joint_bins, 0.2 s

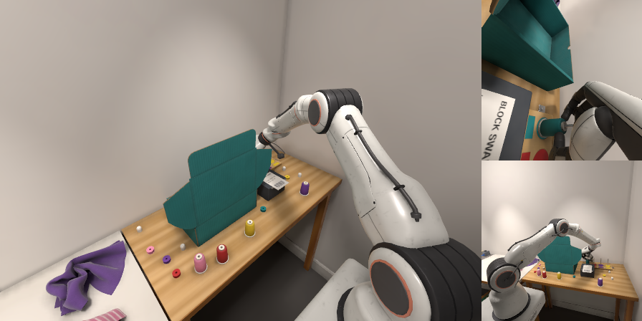R joints 30 59 65 -110 -58 59, 793 -269 61, 37 -19 -91, 46 89 0, 15, tips 24 41 154, 25 90 157, 9 64 89, -14 61 79, -31 59 72. Torso joints 562. Base. Camera 97 321 675, 66 -54 -53, -64 -77 -1

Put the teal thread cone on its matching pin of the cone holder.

128 128 129 128 129 128 1 128 128 128 128 128 128 128 128 128 128 128 128 128 128 128 128 128 128 128
